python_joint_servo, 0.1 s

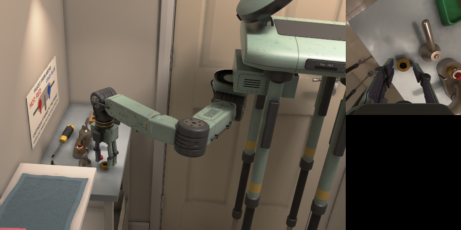R joints -76 99 89 115 82 87 75, 649 142 35, 0 0 -100, 92 -39 0, 48. Torso joints 621. Camera 331 1394 954, 6 -87 -49, -99 -10 6
arm.servo_j([-1.332, 1.719, 1.553, 2.002, 1.430, 1.525, 1.302])
arm.gripper.move(0.048)
torso.move(0.621)

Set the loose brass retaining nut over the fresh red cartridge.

arm.servo_j([-1.330, 1.706, 1.575, 2.007, 1.452, 1.510, 1.297])
